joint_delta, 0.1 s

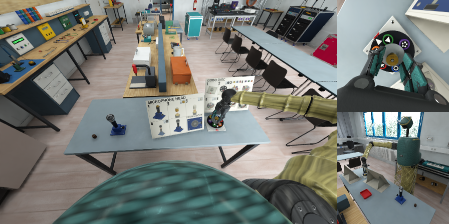R joints 100 78 56 113 82 67 -75, 589 -488 943, 0 0 -100, 93 38 0, 47. Torso joints 809. Base. Head -10 50. Camera 126 -15 1653, 63 -11 -77, -17 -98 0

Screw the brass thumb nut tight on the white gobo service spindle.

R512498487498504497248500 B500500500
